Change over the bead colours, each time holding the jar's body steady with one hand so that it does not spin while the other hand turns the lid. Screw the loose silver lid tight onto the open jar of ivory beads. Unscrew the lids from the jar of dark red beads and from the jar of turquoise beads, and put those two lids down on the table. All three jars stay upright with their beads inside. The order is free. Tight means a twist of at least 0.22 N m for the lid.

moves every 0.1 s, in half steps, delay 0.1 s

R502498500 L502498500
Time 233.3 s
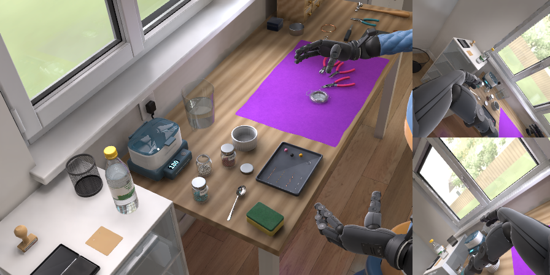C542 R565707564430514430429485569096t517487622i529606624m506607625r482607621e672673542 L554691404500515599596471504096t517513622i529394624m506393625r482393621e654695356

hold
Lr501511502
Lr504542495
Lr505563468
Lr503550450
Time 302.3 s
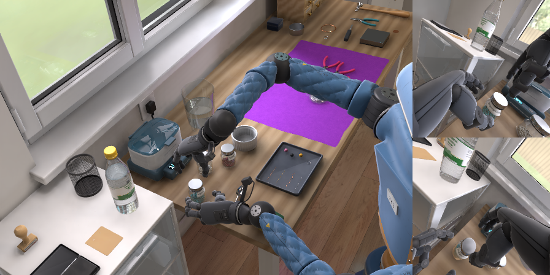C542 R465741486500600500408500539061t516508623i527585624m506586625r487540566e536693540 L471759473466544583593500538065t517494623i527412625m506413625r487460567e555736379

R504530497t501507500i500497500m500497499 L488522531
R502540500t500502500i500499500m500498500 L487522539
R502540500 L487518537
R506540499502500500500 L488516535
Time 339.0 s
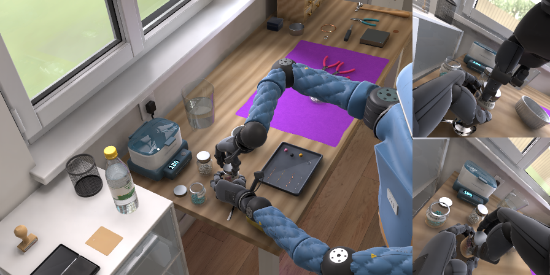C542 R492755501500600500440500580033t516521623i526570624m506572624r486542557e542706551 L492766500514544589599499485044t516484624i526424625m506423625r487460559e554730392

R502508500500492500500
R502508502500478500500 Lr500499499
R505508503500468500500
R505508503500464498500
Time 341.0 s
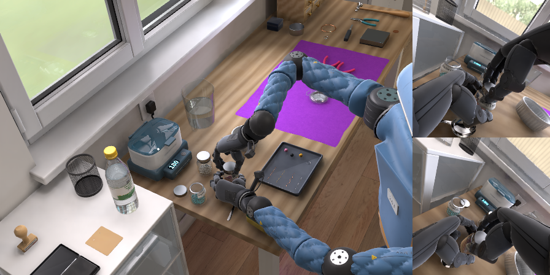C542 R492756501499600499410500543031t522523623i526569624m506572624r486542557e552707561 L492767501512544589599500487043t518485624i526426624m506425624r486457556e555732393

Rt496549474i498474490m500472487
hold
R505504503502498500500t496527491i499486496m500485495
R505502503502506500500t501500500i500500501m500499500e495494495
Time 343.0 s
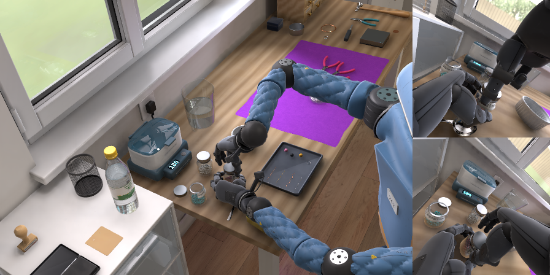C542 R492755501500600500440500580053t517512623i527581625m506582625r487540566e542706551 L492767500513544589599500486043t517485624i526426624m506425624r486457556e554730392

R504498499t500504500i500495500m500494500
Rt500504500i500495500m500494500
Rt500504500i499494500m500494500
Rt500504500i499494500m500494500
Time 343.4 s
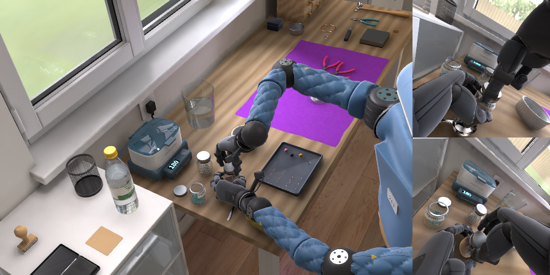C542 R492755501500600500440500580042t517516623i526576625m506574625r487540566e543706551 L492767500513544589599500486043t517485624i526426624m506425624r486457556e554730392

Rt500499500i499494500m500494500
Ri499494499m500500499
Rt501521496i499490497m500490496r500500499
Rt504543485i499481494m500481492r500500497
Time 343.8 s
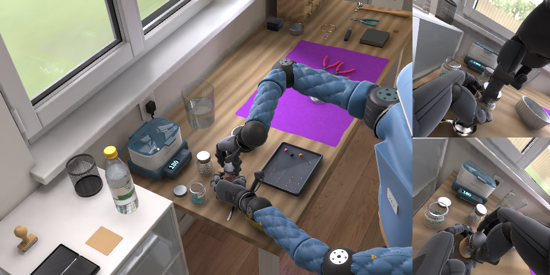C542 R492755501500600500440500580038t517516624i526570625m506572625r487540566e543706551 L492767500513544589599500486043t516485624i526426624m506425624r486457556e554730392

Rt505547481i498478493m500478491
Rt505540486i498481494m500480493r500500497
Rm500480492r500500497
Rr500500497
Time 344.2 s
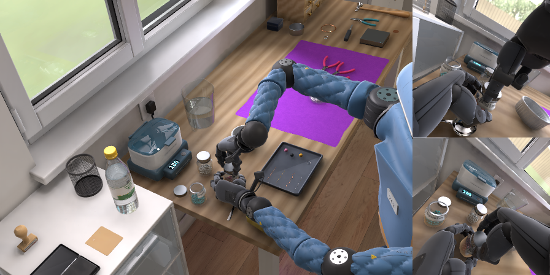C542 R493755501500600500440500580034t516520623i526570625m506571624r487540563e543706551 L492767500513544589599500486043t516485624i526426624m506425624r486457556e554730392

Rr500500497
hold
Rr500501497
hold
R502492500
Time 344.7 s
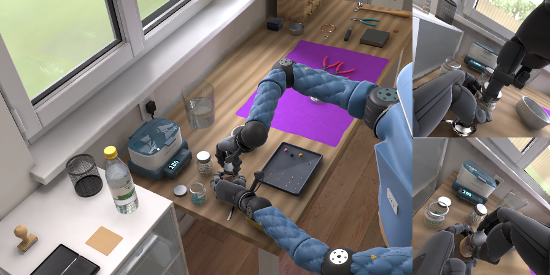C542 R492755501500600500440500580034t516520623i526570625m506571624r487541559e542706551 L492766500513544589599500486043t516485624i526426624m506425624r486457556e554730392

Rr500501499
hold
hold
R502502500
R504508499500498500500
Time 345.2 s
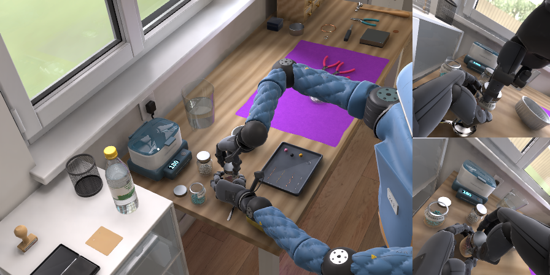C542 R492755501500600500440500580034t516520623i526570625m506571624r487542557e543706551 L492766500513544589599500486043t516485624i526426624m506425624r486457556e554730392

R504506499500484500500e508498511
R504506501500470500500t506544482i498478493m500478492r500501499
R507506503500464500500t506549477i498475491m500476490
R507506503502462498500t505553473i498473490m500475489
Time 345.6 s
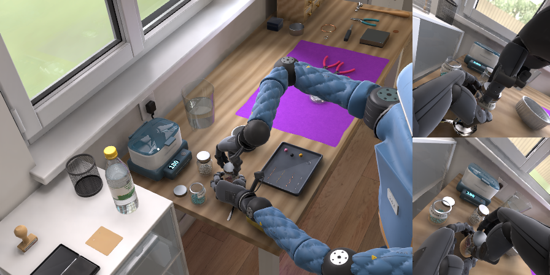C542 R493756501499600500431500573034t519519623i526570624m506570624r486542557e545706554 L492767500513544589599499486043t517485624i526426624m506425624r486457556e554731392

R504506501502466498500
R504506501500470500500t500552474i498471489 Lt506443472i498528491
R504506499500480500500
hold
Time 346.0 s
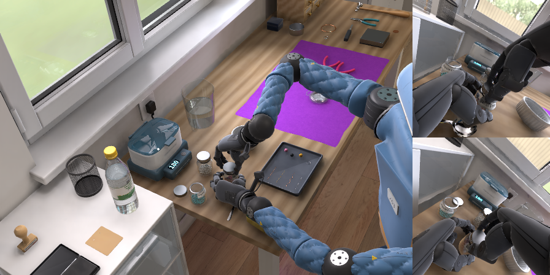C542 R493756502499600500416499555032t525521623i526571625m506569624r486543556e550706559 L492767500512544589599499487043t518485624i526426624m506426624r486457556e555732392

Rt496551474
hold
hold
R506506499502490498500t495551474
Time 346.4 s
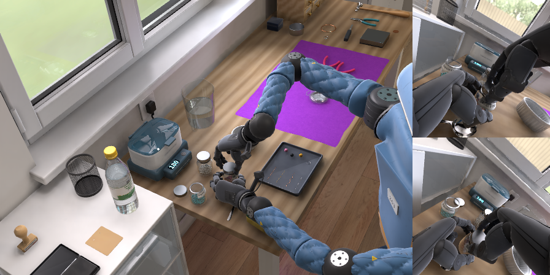C542 R493756502499600500416499554032t525521623i526571625m506569624r486543556e550706559 L492767500512544589599500487043t518485624i526426624m506426624r486457556e555732392

R506506499502486498500
R506506499500484498500
R506506499500484498500t494551474
R507506503502486498500i498473490m500472487
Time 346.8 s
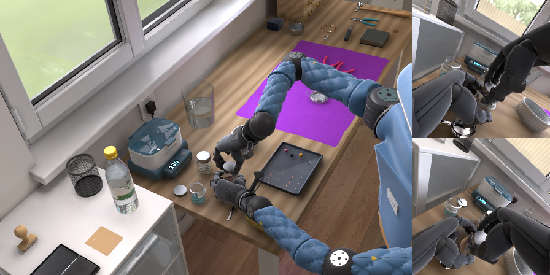C542 R492755501499600499412499548032t522522623i526570624m506571625r486543556e551706560 L492767501512543589599500487043t517485624i526426624m506426624r486457556e555732393

R507506503502486498500
Rt497549475m500470486
Lt505443472m500525491
hold
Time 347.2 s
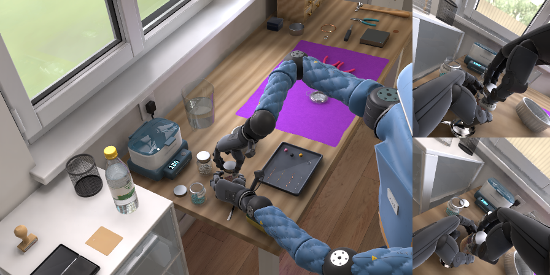C542 R492755501499600500410499543031t520523623i526569624m506572625r486543556e552706561 L492766501511544589599500487043t517486624i526426624m506426624r486457556e555732393

hold
R507504503502502498500t496527491i499486496m500484494
R507500503502510500500t501500500i500499500m500499500
R506496501502510500500t500499500i500501500m500501500
R506494501500510498500t499499500i500501500m500501500
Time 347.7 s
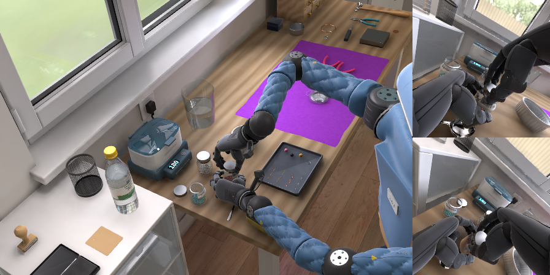C542 R492755502499600500413499549035t522520623i526570625m506573625r486543556e551706560 L492766501512543589599500487043t515485624i526426624m506425624r486457556e555732393

R506494501500508500500t498499500i500501500m500502500
R504494501502510500500i500502500m500502500e490492490 Lt509444473m500528490
R502496500500532500500t497494500i501508500m500507500r500498504
R500498498500556500500t496488500i501516500m500511500r500497506
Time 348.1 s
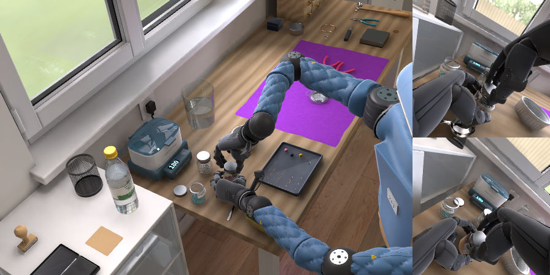C542 R493754502500600500418500557041t521517623i526573625m506576625r486543556e550705559 L492766501513544589599500486043t514484623i526425624m506424625r486457556e555731392

R500500498500568498500t495487500m500510499r500498507e453492448
R502496498500566500500t497493500i501506500m500505499r500499506e457478447
R502494498502540502500t499499500r500500504
R502496498502512500500t500502500r500500503
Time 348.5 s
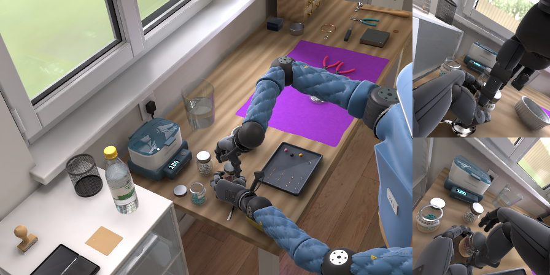C542 R493755502500600500453500588065t516505623i527587625m506586625r487540565e541703550 L492766500513543589599499486043t514484623i526425624m506424625r486457556e554731392

Ri500499500
hold
Rt500501500 Lt511444473m500529488
hold
R502500500
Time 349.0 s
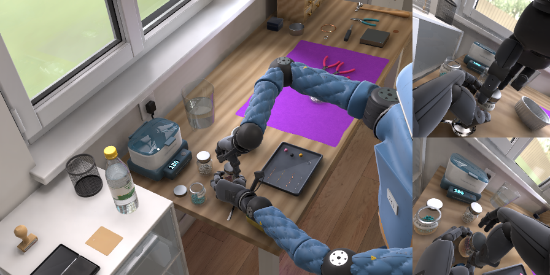C542 R492755502500600500455500589063t516507623i527586625m506586625r487540567e540703548 L492766500513543589599499486043t514484623i526425624m506424625r486457556e554731392

hold
hold
hold
Lt504468492i499515497m500515496
Lt499500500i500501500m500501500
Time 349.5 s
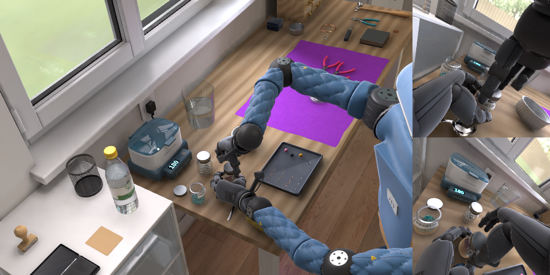C542 R492755502500600500454500589062t517507623i527586625m506586625r487540567e540703548 L492766500513544589599499486043t516484623i526425624m506424625r486457556e554731392

Lt500501500i500499500m500499500
Lt500501500i500499500m500499500
Lt500500499i500498500m500498500
Lt500501500i500498500m500498500
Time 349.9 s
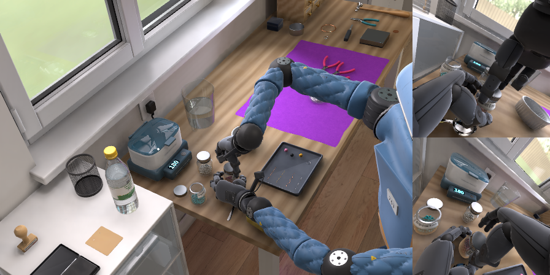C542 R492755502500600500454500589062t517507623i527586625m506586625r487540567e540703548 L492767500513544589599499486049t516488624i526423625m506422625r486457556e554731392

Lt500507499i501492500m500492499r500501504
Lt501509500i501489500m500490500r500503506
Lt501504500i501492500m500493500r500502507
Lt501500501i500498500m500499500r500501506
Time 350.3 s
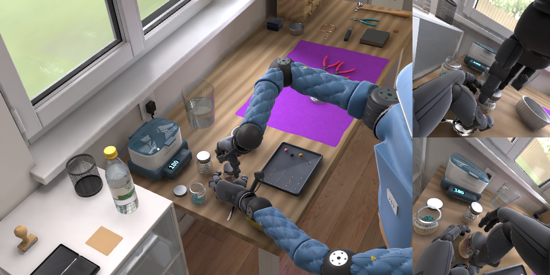C542 R492755502500600500454500589062t517507623i527586625m506586625r487540567e540703548 L492767500513544589599500486065t516495623i527414625m506413625r487459561e554731392

Lt500497501i500502500m500502500r500500504
Lt500498500r500500503
hold
Lt500499500
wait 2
